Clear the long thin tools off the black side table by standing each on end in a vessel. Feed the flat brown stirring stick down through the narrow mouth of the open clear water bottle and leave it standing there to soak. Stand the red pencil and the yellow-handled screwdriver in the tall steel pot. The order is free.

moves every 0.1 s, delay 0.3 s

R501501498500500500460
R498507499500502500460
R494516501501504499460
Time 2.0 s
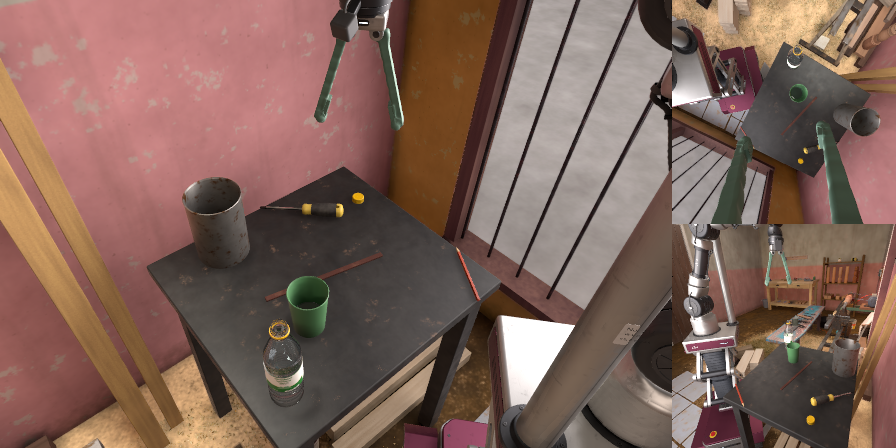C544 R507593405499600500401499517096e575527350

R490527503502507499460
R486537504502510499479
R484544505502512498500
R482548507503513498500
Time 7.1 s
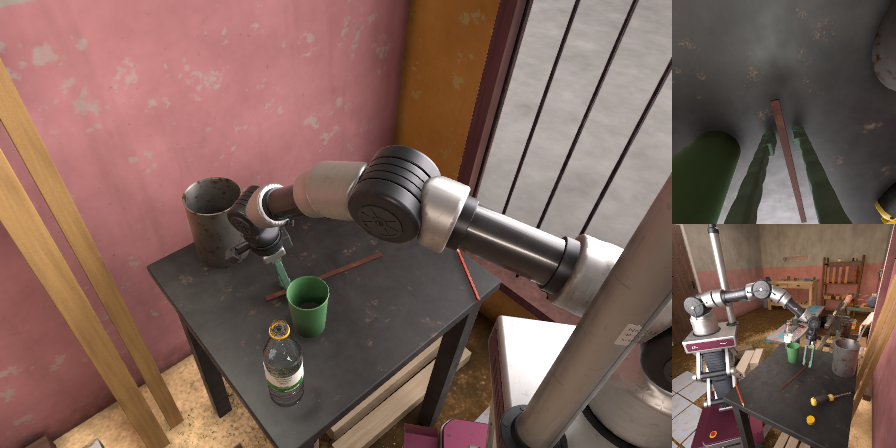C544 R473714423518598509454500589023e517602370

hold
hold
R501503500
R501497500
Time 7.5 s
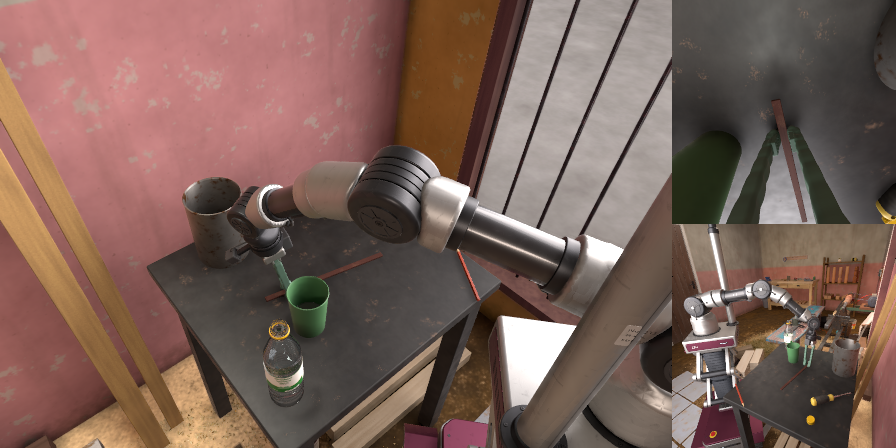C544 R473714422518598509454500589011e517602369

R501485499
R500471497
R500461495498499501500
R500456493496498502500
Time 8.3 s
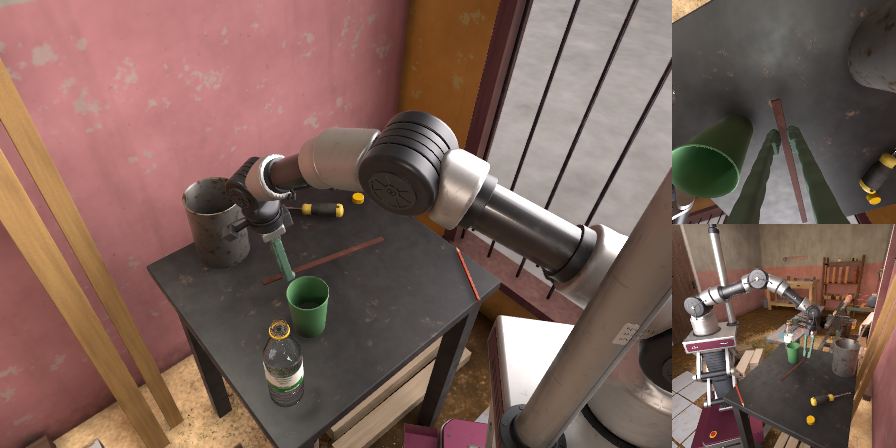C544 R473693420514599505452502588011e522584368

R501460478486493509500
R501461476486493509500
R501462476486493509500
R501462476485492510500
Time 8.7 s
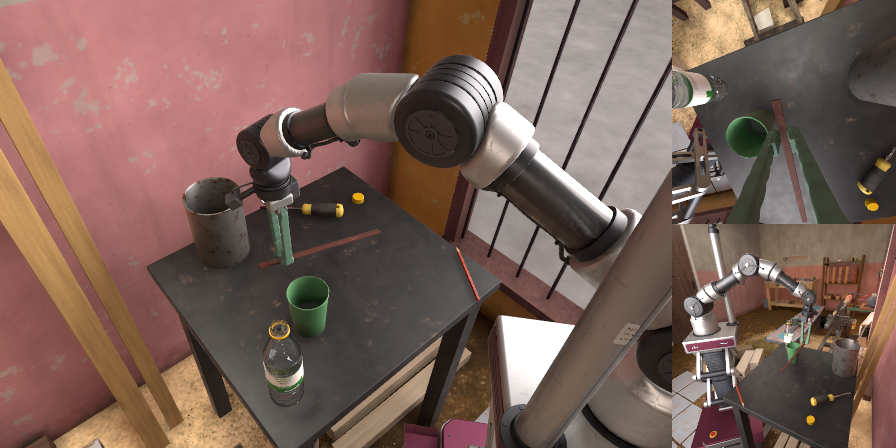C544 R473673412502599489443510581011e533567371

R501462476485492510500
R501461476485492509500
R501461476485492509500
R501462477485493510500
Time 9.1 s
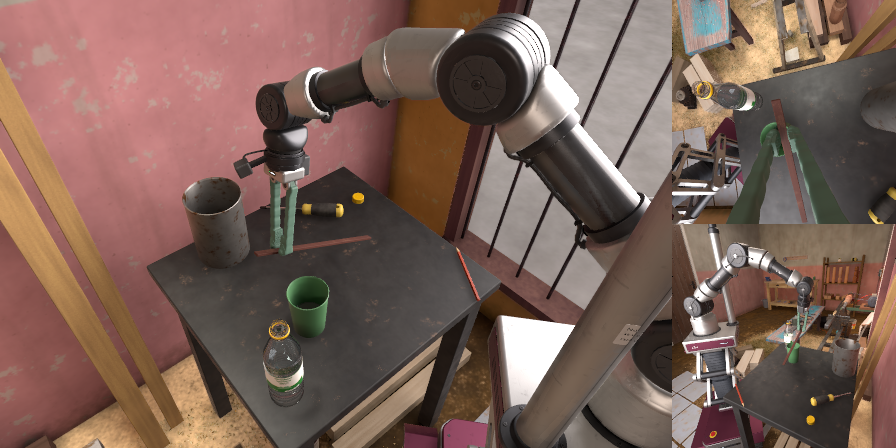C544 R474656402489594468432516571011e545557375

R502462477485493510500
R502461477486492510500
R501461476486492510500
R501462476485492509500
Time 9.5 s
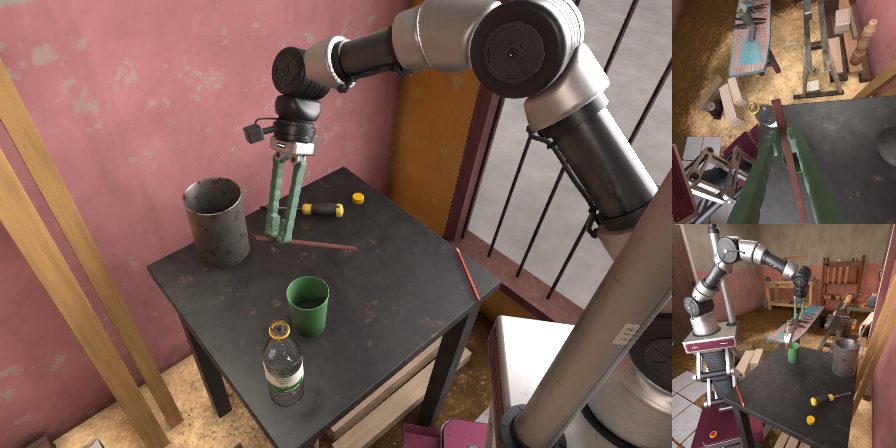C544 R474641393481585450423519560011e551553378

R502462477485492509500
R502462477486492510500
R502460476485492510500
R502460476485493509500
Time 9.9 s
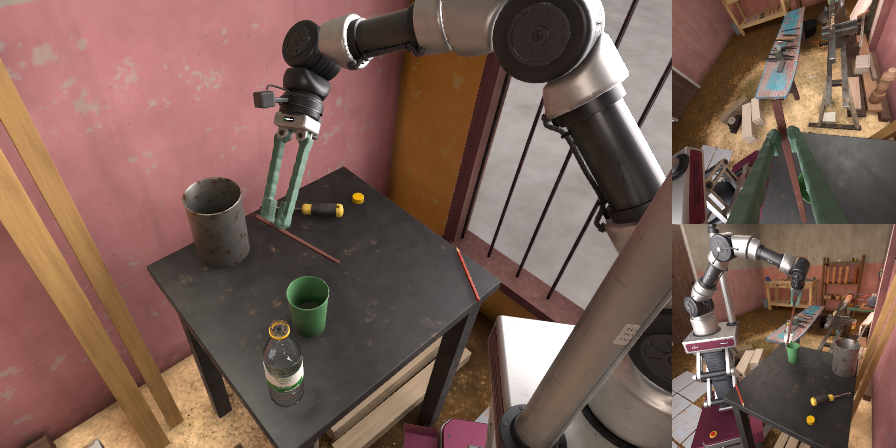C544 R475621382477567429412517545011e559551382

R502462477485493509500
R502463477486492510500
R502467477486492510500
R502474478486493509500
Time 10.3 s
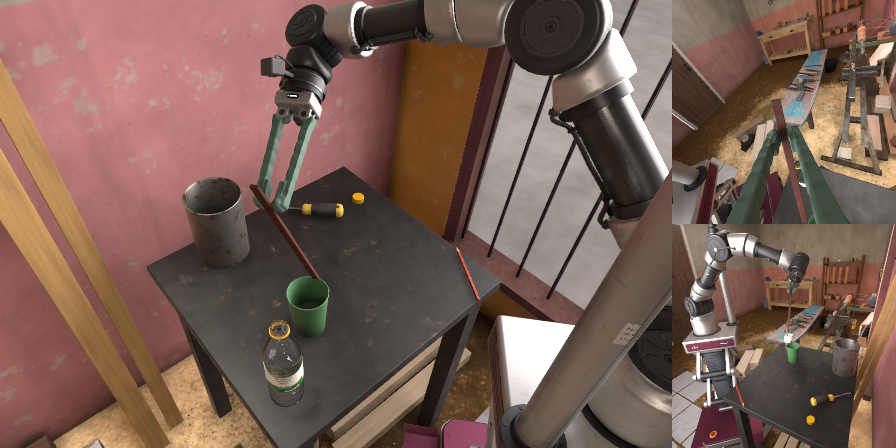C544 R476603372477546414406512531011e562550384

R502484482488494508500
R502493486491495506500
R501498490495497504500
hold
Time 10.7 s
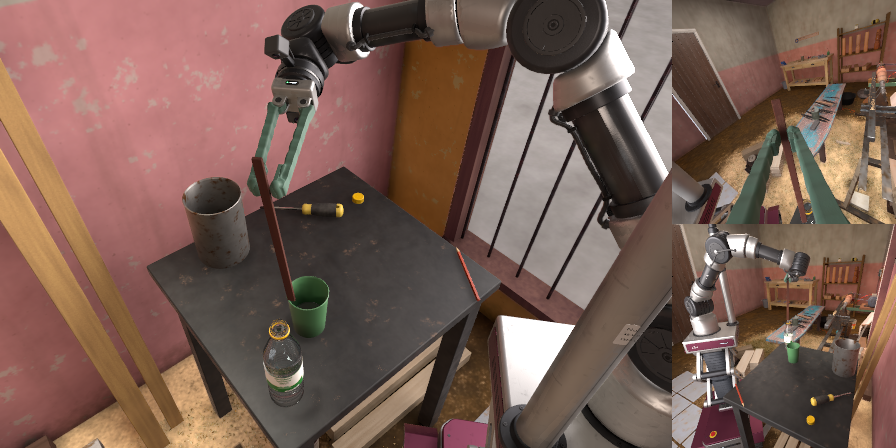C544 R477591364482526405402502519011e562552386

hold
hold
R499501498
hold
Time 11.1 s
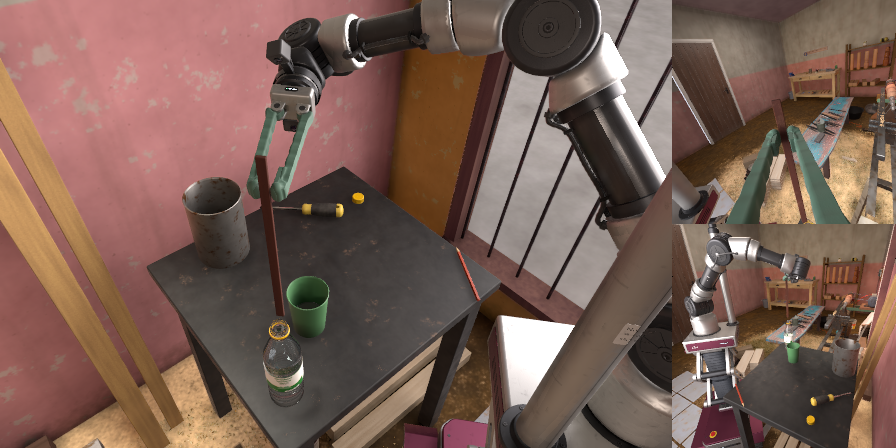C544 R477590362484521404401500517011e562553387

hold
R499502497
hold
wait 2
R499503499
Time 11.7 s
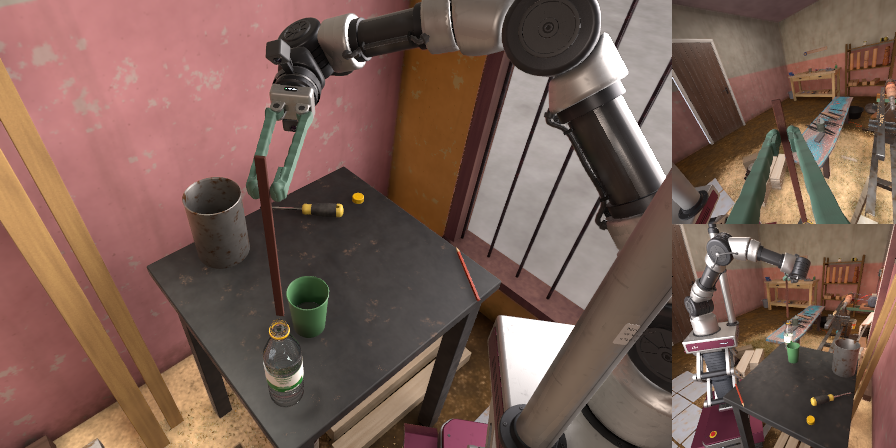C544 R477590361484521404401500517011e561553387

R498507499
R497511499499500500500
R497515499
R498519499
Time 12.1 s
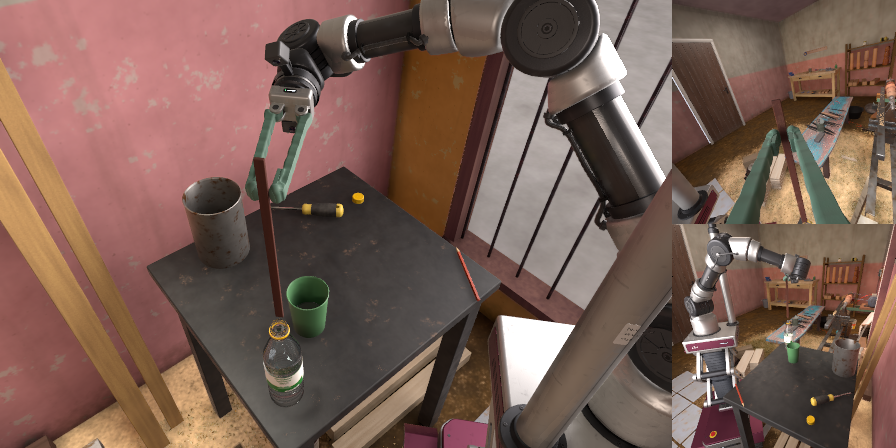C544 R476591361484521404401500517011e561554388

R500522498
R500527498
R500533499
R500538499
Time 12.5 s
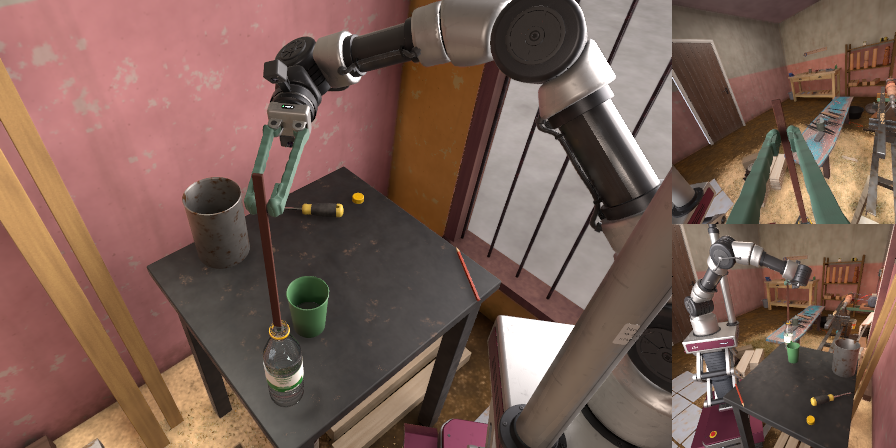C544 R476599362484520403401500517011e559557390

R500543498
R500546498
R499545498
R500545498
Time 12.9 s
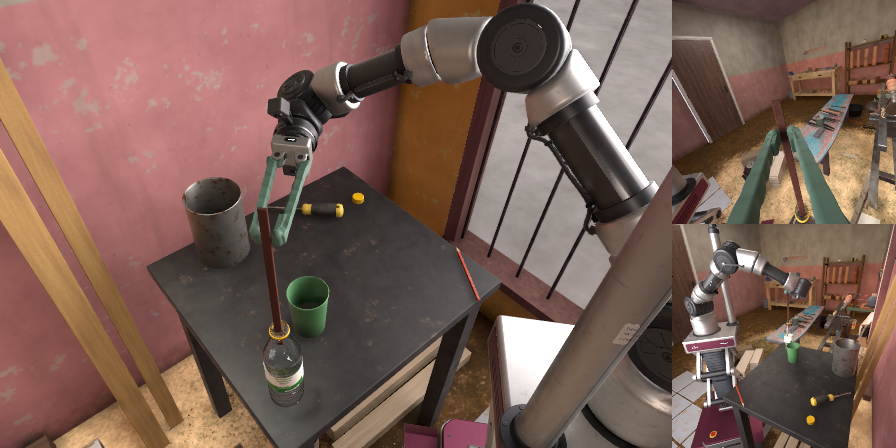C544 R476615362484520403401500517011e556564394

R500545499
R500543499
R500539499
R500532498
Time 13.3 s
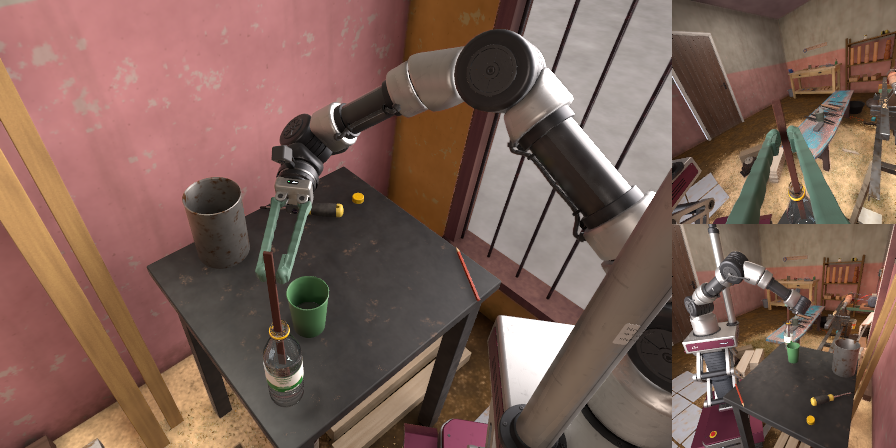C544 R476635362484520403401500517011e552575398

R500524498
R500516499
R500510499
hold
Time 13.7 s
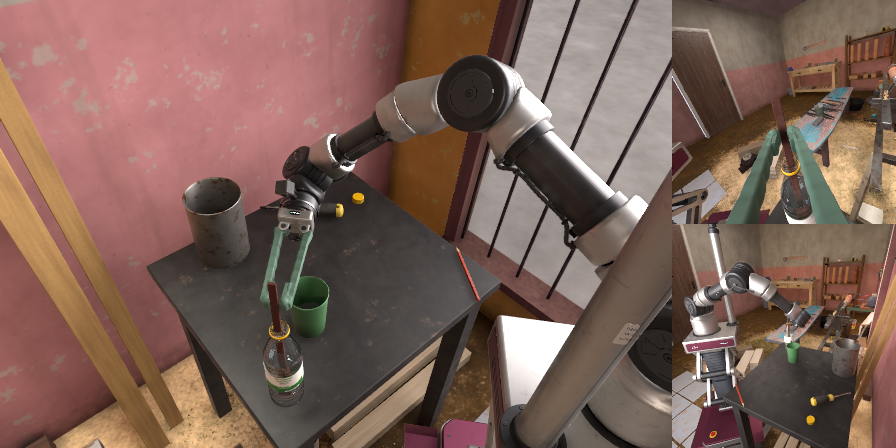C544 R476649362484520403401500517011e549583401

hold
hold
hold
hold
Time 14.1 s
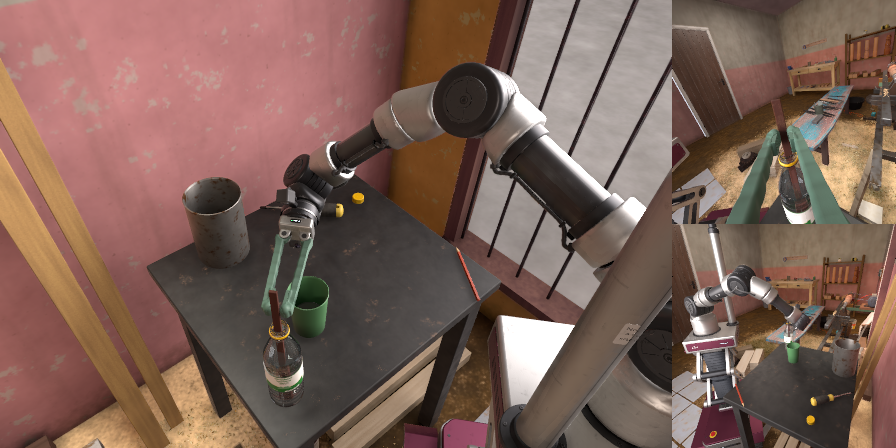C544 R476651362484520404401500517011e549585401

R500500499
hold
hold
hold
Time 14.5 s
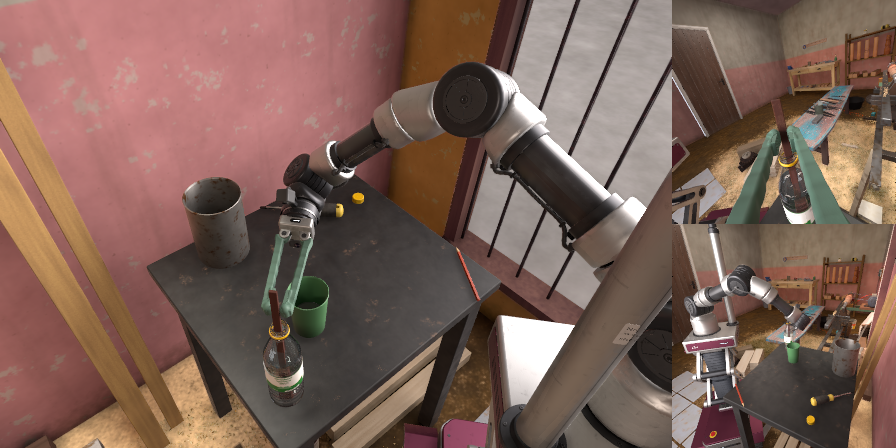C544 R476651362484521404401500517011e549585401

R500501499500500500520
hold
hold
R500501498
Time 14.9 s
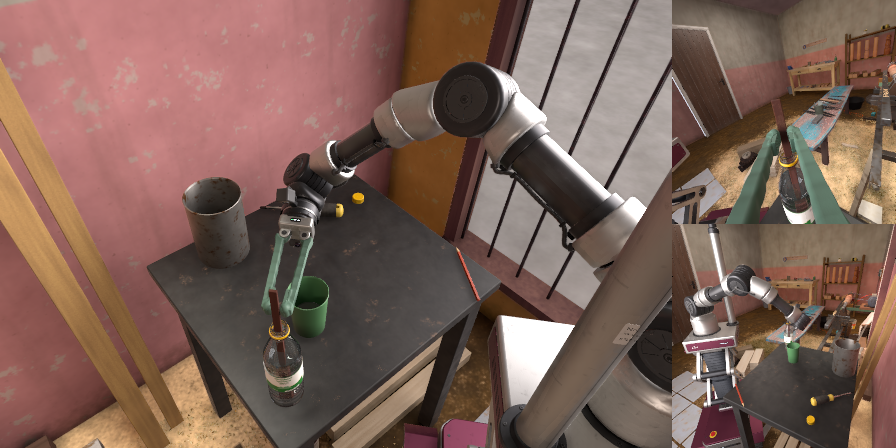C544 R476651362484520404401500517011e549585401

R501500501
R502498508
R503495516
R504493524
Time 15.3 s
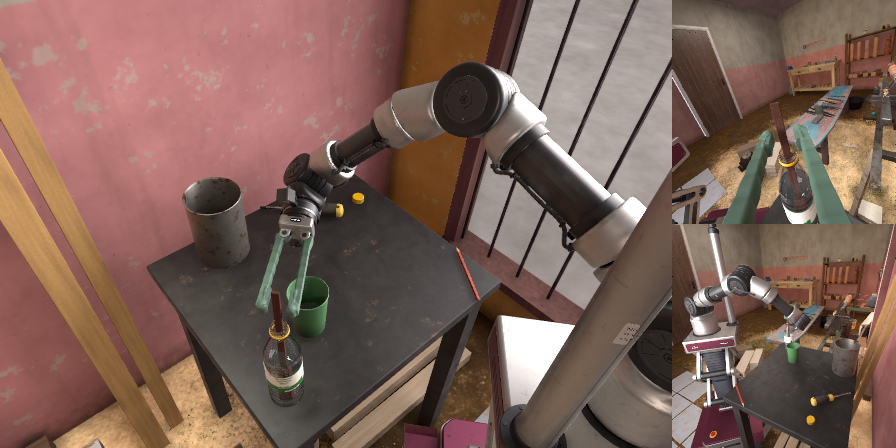C544 R476651362484520403401500517031e549585401

R508494528502500500500
R514498530504500499500
R521505528507499500500
R528512525511498500500
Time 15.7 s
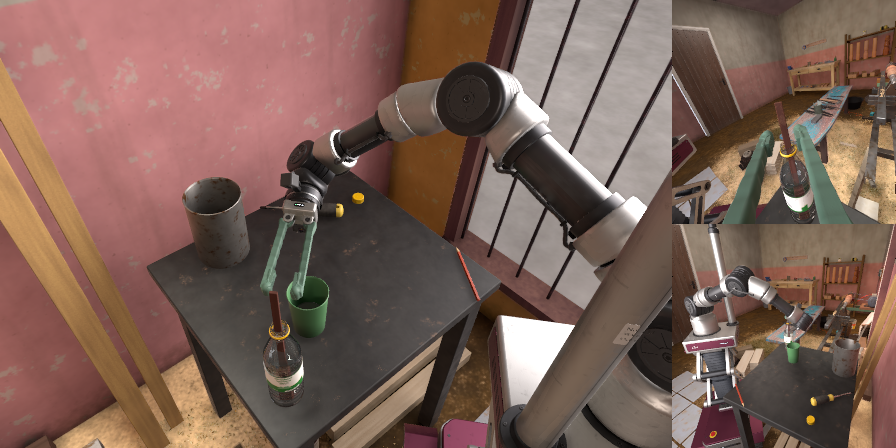C544 R477649371484521404401500517031e551585403

R535518523515497500497
R539522522518497500500
R540523521518497499500
R540523522518497499500
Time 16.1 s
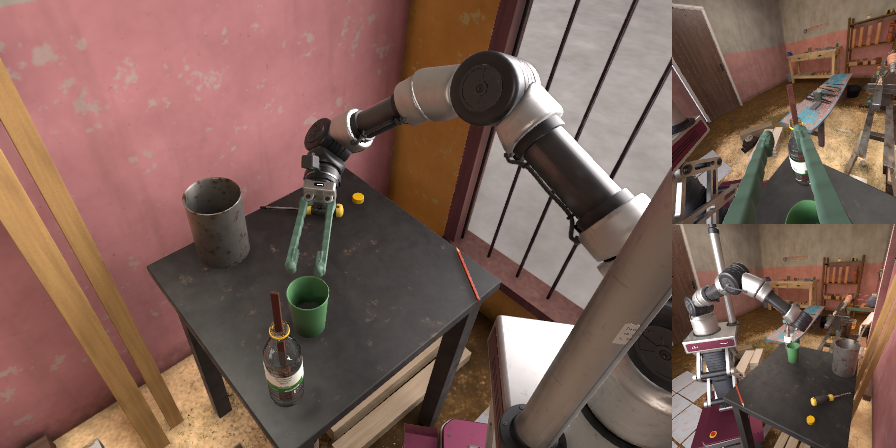C544 R490653385486537408401498514028e558579405

R540524522518497500500
R539524522519497500500
R539523523519496499500
R540523524519496499500
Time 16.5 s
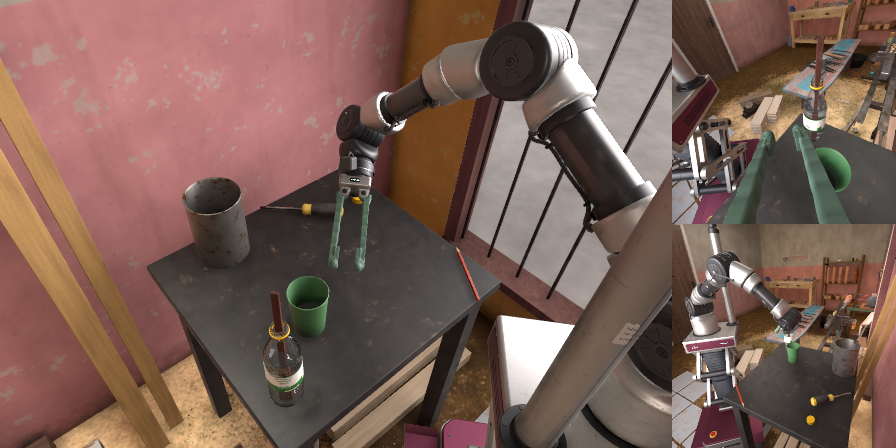C544 R508663395489560421401495510028e566568403

R541523523518497499500
R540522523518497499500
R539522523519497499500
R539522522519497499500
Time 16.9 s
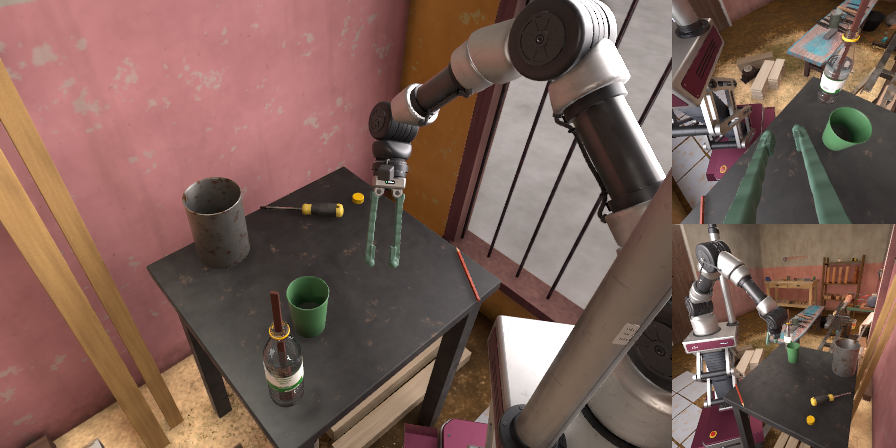C544 R526673405493580440400494504028e573559399

R541523523519497499500
R540523524519497500500
R539522524518497500500
R539521523518497499500
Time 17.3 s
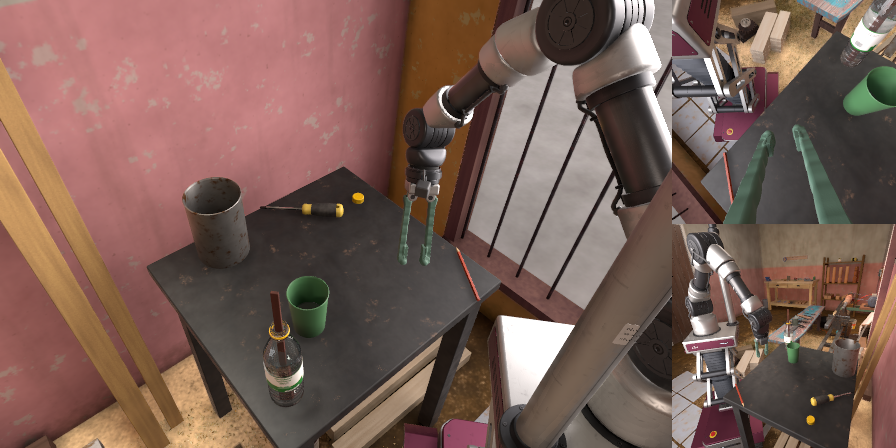C544 R544683416496593464400495498028e579552395

R539521523518497499500
R538521523518497499500
R536520522518498499500
R533518519516498500500
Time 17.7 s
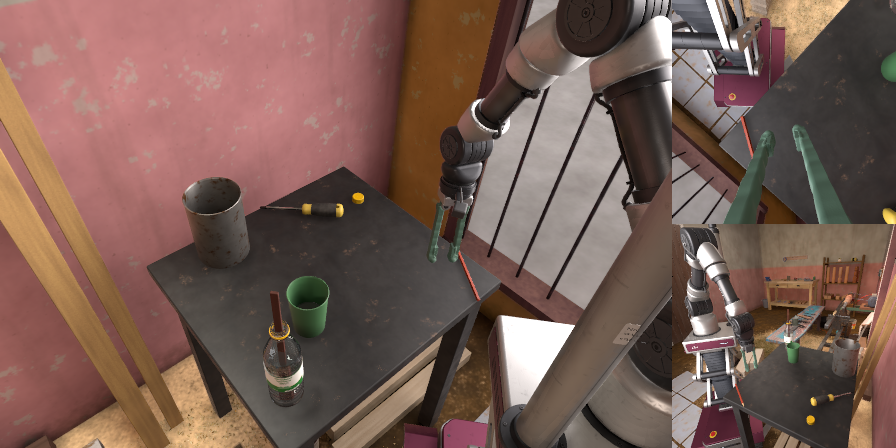C544 R562692427497599490400496492028e583549394

R526514515512498500500
R519511511509499499500
R510507506506500499500
R503503501
